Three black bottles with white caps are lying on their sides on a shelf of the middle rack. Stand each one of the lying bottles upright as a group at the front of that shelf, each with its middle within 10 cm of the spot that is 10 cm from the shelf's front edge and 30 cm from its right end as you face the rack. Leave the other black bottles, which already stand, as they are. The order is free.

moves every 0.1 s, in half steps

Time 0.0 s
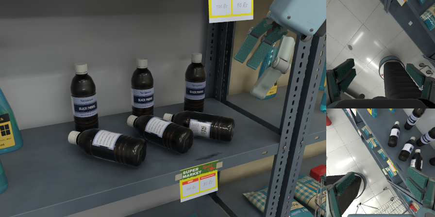C522 R533531358458590514512490599120e616491345 L433592232500600500533500595120e487553214

R500500500500500500466
R500510513503500498500
R497528532509500496500
R494544552512498493500
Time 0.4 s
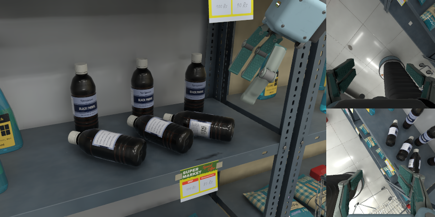C522 R532535362459590517511486598086e615493347 L433592232500600500533500595120e487553214

R492556569516498491500
R492562576520500490500
R494564578522500489500
R495564579523500490500
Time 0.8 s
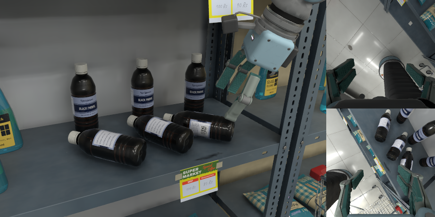C522 R530548378466590528508474596086e610503355 L433592233500600500533500595120e487553214

R496562578524500492500
R498562580522500493500
R497562582522500493500
R497562585522500496500
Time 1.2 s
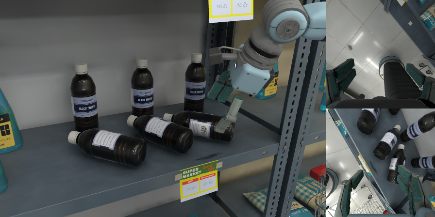C522 R529562395469586540506460591086e606514360 L433592233500600500533500595120e487553214

R497556582520500500500
R498552584518498507500
R498548587512498513500e500580510
R498536580502500519500e501562504
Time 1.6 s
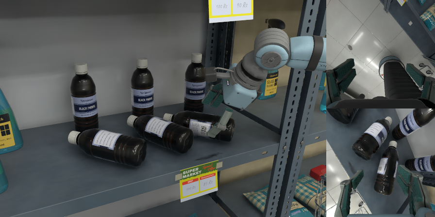C522 R529573413464581546507453588086e605528363 L433592233500600500533500595120e487553214

R498514564493500523500e498552501
R495496546486504528500e491552502
R493490530481508527500
R489478521479510526500
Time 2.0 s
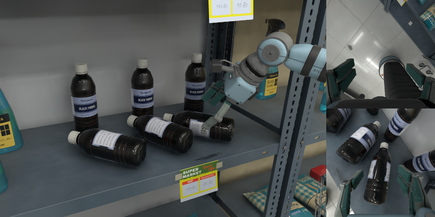C522 R528572422450578537517467593086e603539363 L433592233500600500533500595120e487553214

R485478514477514523500
R486480508476516518500
R486482505480516513500
R490486503486512508500
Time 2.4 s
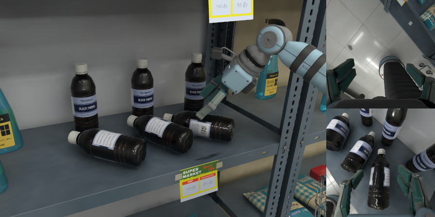C522 R526568423444578530530485594086e595546364 L433592233500600500533500595120e487553214

R496492501
hold
hold
hold
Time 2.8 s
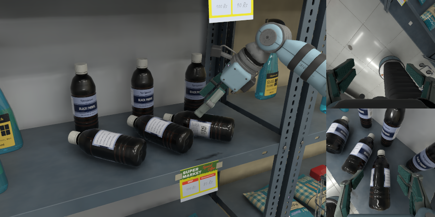C522 R525568423444578530531487594086e593547364 L433592233500600500533500595120e487553214

R500504500
R497526502495500494500
R495550506491500484500
R493558510492502476500
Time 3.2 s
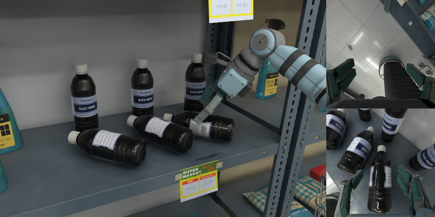C522 R525575425450582526530489595086e587549363 L433592233500600500533500595120e487553214

R494558512493506470500
R496546508494508469500
R497534502495508471500
R498522501496506475500
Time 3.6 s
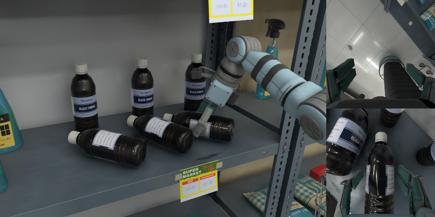C522 R524584426468592524532487594086e571548361 L432592233500600500533500595120e487553214

R498516501497506482500
R498510501498504487500
R500508500500504490500
R499504498500502493500
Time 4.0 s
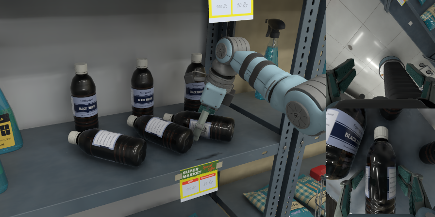C522 R524586426477595523534486593086e563543360 L433592233500600500533500595120e487553214

hold
R500498500
R500498500502500499460
R500500500500500500460
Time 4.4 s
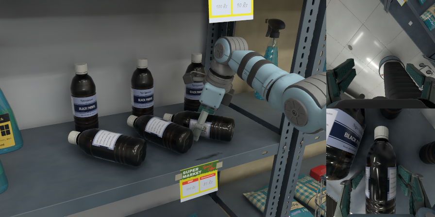C522 R524586426478595523533485593084e562542360 L433592233500600500533500595120e487553214

R500500500500500500460
R500500500500500500460
R500500500500500500472
hold
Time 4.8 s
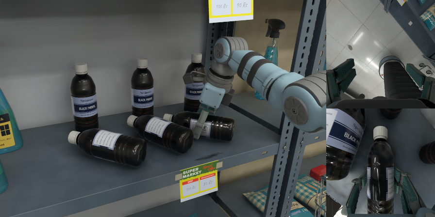C522 R524586426478595523533486593055e562541360 L433592232500600500533500595120e487553214

R500500500
hold
hold
R504492502502496506500
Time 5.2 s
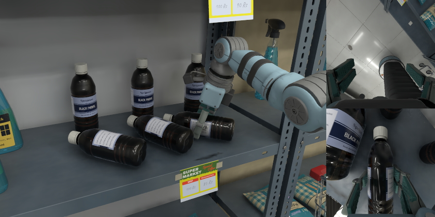C522 R524586426477595522533486593054e562542360 L433592232500600500533500595120e487553214

R505482504504492512500
R508468504506488518500
R510456503507488522500
R508440501511490527500
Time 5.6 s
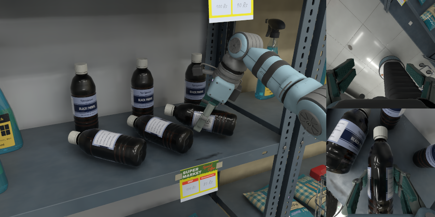C522 R525580428463590525528486595054e571546362 L432592233500600500533500595120e487553214

R502432503511492532500
R492436503514494535500
R482446506514498535500
R475456507512502536500
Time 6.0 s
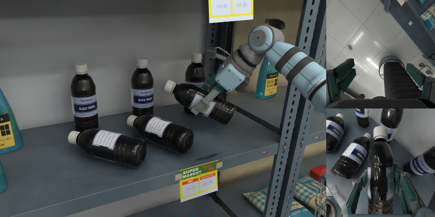C522 R523569429442575531530483594054e584548363 L433592233500600500533500595120e487553214

R470462507512506536500
R469468506512506536500
R470472503512506536500
R472478503511506537500
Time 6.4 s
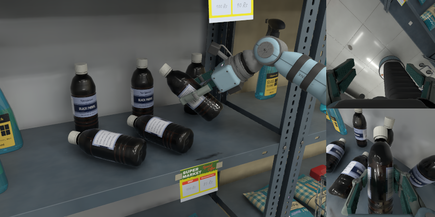C522 R516564431427555540538485591054e594549363 L433592233500600500533500595120e487553214

R475480504511508537500
R481484504512508536500
R484488502514508535500
R488490501513510533500
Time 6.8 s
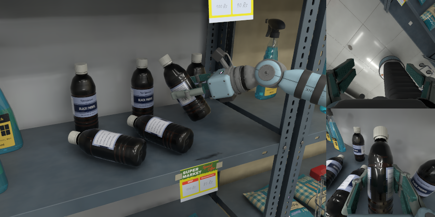C522 R511562432418531549547488587054e601548362 L433592233500600500533500595120e487553214

R492490499513510533500
R495490494514508535500
R502492489514508535500
R512492486515508534500
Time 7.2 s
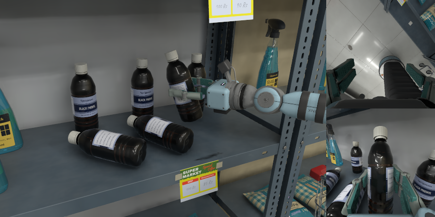C522 R511561431417505556555493583054e604551361 L432592233500600500533500595120e487553214

R521494481515508534500
R533498475516508531500
R544506472516510531500
R547512469513510528500
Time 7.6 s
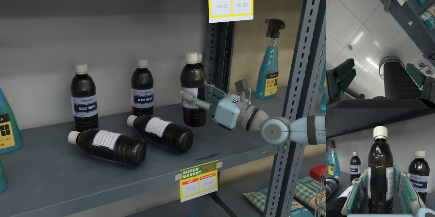C522 R518562427423480560562498578054e609554359 L433592233500600500533500595120e487553214

R542516473510508523500
R527512482
R510502493
R500496497501500502500
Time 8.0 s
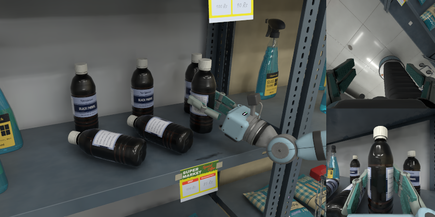C522 R523565424426472562564500577054e612557357 L433592233500600500533500595120e487553214

R499496498
hold
R500498500
R499510498
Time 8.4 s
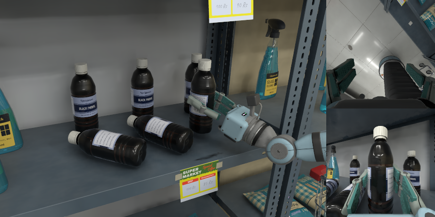C522 R523565424427472562564500577054e611558357 L433592233500600500533500595120e487553214

R497522500
R497526500501500502500
R499520498
R499512498
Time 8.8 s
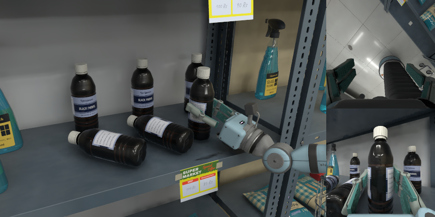C522 R522570424427471561564500577054e609566354 L432592233500600500533500595120e487553214

R500506497500500500530
hold
hold
hold
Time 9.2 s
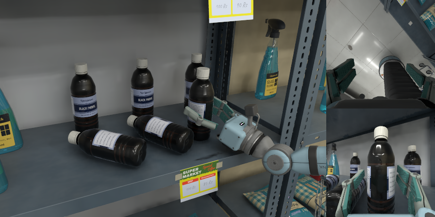C522 R522571424427471561564500577084e609567353 L433592233500600500533500595120e487553214

hold
hold
R503498498502500499500
R518490487506498498500
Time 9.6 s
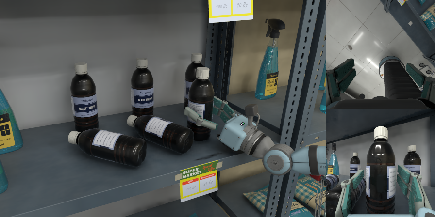C522 R523571423427471561564500577084e609567353 L433592233500600500533500595120e487553214

R532482473512494499500
R542476456518490501503
R541476439524486502500
R531484419524480502500
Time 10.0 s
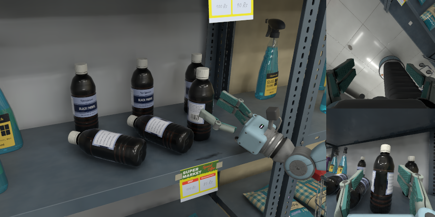C522 R532567413422464551558489581087e615552357 L433592233500600500533500595120e487553214

R512492406524474502500
R476500405519470498500
R442506421512468493500
R415510447504470485500
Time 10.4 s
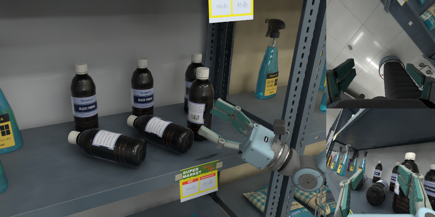C522 R524568395412462530540479589087e616550357 L433592232500600500533500595120e487553214

R403510475497478477500
R405506504490488470500
R413504521485496466500
R423500531483504465500
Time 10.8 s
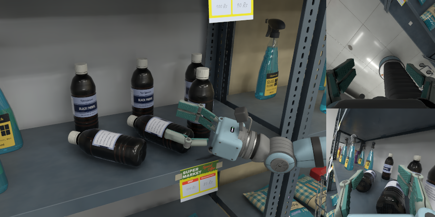C522 R505568396405482526529479593087e611559356 L433592233500600500533500595120e487553214

R439496536482508463500
R453496538482512463500
R465496537482514466500
R474498532482514466500
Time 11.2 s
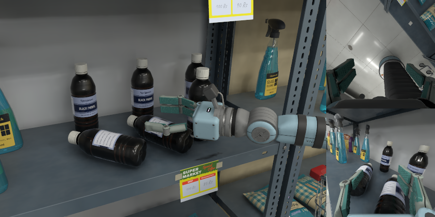C522 R495567403406509534532484593087e604560358 L433592233500600500533500595120e487553214

R480498533482516466500
R487500532483520468500
R491500532483522470500
R493500530483524470500
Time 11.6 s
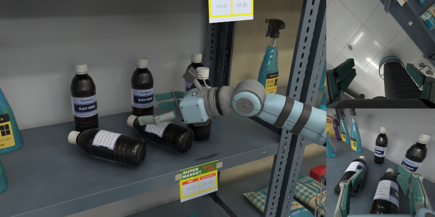C522 R492568410417534543541487590087e594563358 L433592233500600500533500595120e487553214

R493500528482524473500
R495500524483526475500
R496500521482528476500
R498498517484528479500
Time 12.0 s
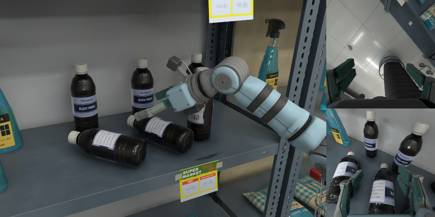C522 R491568415433554551555490583087e577565357 L433592233500600500533500595120e487553214

R500500513487524482500
R500500507493516488500
hold
hold
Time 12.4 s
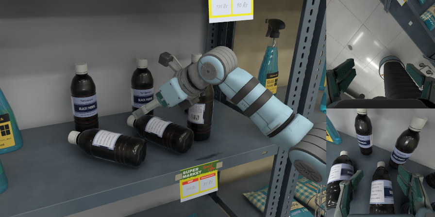C522 R491568416441560554561489578087e567563355 L432592233500600500533500595120e487553214

hold
R519512486494500492500
R535528476490500483500
R530542487485502476500
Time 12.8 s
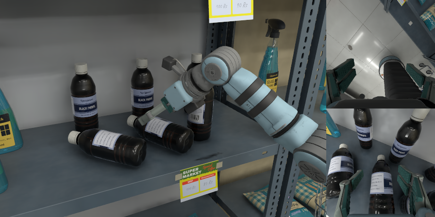C522 R496572414447567552561488578087e570564356 L433592233500600500533500595120e487553214

R515552504481502474500
R504552509479504476500
R500546507479504479500
R499534506482504483500
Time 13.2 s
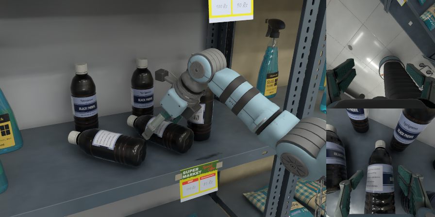C522 R496582416460582541561490579087e561561354 L432592233500600500533500595120e487553214

R500526503485502486500
R500518500490500490500
R500512500492500493500
R500506500
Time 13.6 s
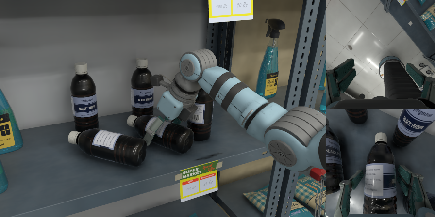C522 R496586416465587535560492579087e555555353 L433592233500600500533500595120e487553214

hold
R500500500
R500500500500500500460
R500498500500500500460
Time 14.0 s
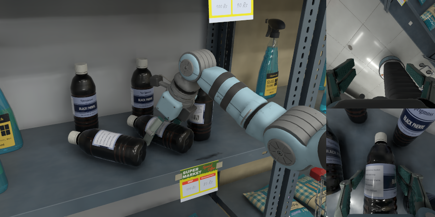C522 R496586416465587535560492579082e554555353 L433592233500600500533500595120e487553214

R500498500500500500460
R500500500500500500461
hold
hold
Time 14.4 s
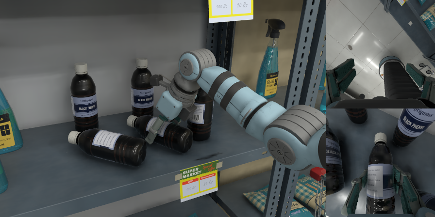C522 R496586416465587535560492579055e554555353 L433592232500600500533500595120e487553214

hold
hold
R500490500504496505500
R499478498509492508500
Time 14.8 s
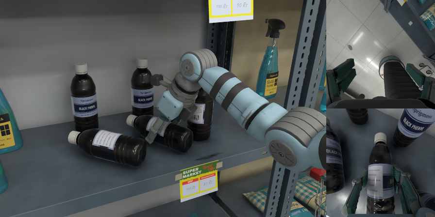C522 R496585416463586536559492580054e555556353 L432592233500600500533500595120e487553214

R496464495514488515500
R494454492516484518500
R494446489520482523500
R494444489519480526500
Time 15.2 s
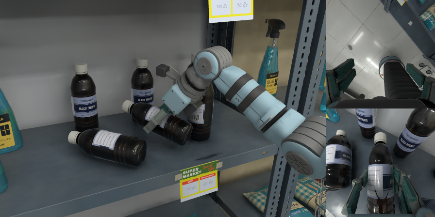C522 R495576415447574541551489585054e564560355 L432592233500600500533500595120e487553214

R492446489519480528500
R493452490519482531500
R493456490520482533500
R494462489519482531500
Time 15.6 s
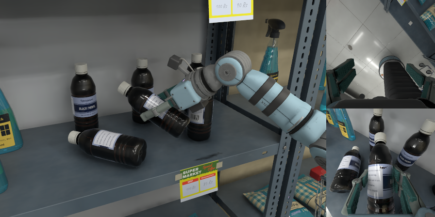C522 R493568413427555542542487590054e578562358 L432592233500600500533500595120e487553214

R496466488517484532500
R499468486518486534500
R499470486517488535500
R502474486514488535500
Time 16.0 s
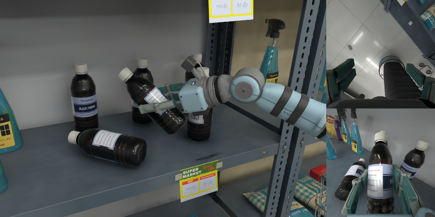C522 R492562410413530539537486592054e591561359 L433592233500600500533500595120e487553214

R503478488515492536500
R504480489515494536500
R509484488517496535500
R512488489517500535500
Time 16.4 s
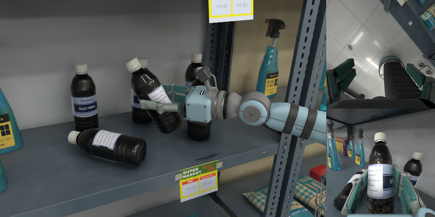C522 R493559408407501537537485592054e599561359 L432592233500600500533500595120e487553214

R515492486517504535500
R519494486517506535500
R527494482518510534500
R530496480518514534500
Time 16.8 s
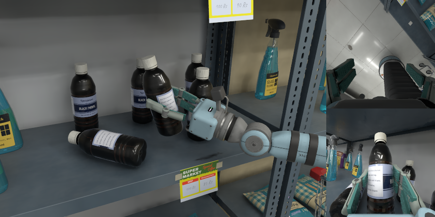C522 R498559405413473541546485588054e601568355 L432592233500600500533500595120e487553214

R534496482516520531500
R535494483513524528500
R539496485511528524500
R542496489507532522500
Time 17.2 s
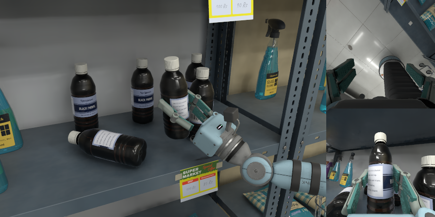C522 R506559403428454553564488576054e602578348 L432592233500600500533500595120e487553214

R544500492503534518500
R548502497500536513500
R547510502496538511500
R545516506493536508500
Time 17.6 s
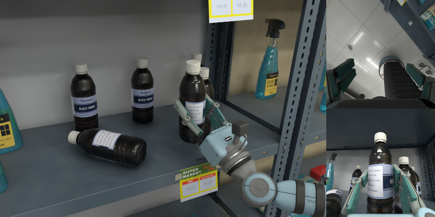C522 R516561403450450570583496556054e602584343 L433592233500600500533500595120e487553214

R537518509492532506500
R527516509494524505500
R515508506495514504500
hold
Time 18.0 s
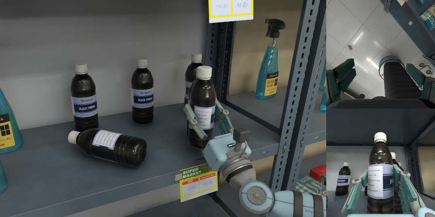C522 R521565405462452579590500544054e600588339 L432592233500600500533500595120e487553214

hold
hold
hold
hold
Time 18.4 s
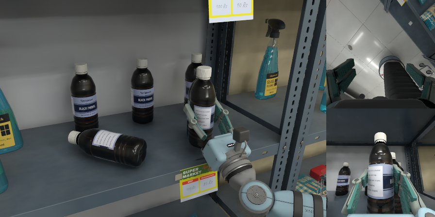C522 R521565405462452579590500544054e600588339 L433592233500600500533500595120e487553214

R500494497
R499492496
hold
hold
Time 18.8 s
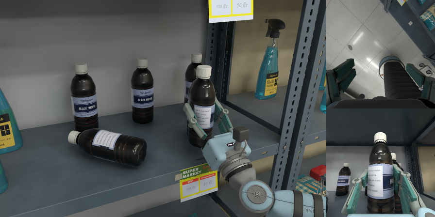C522 R521564404462452579590500544054e600588339 L433592233500600500533500595120e487553214

hold
R502512499
R502526499499500498500
R500528500
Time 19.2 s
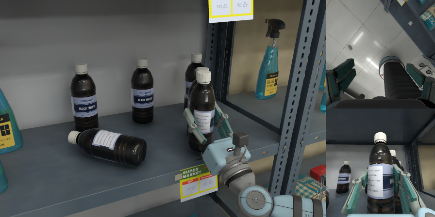C522 R521568404461453579590500544054e599589338 L433592233500600500533500595120e487553214

R500520500
R502510499498502501500
R500504497498502501530
R500502497500500500500
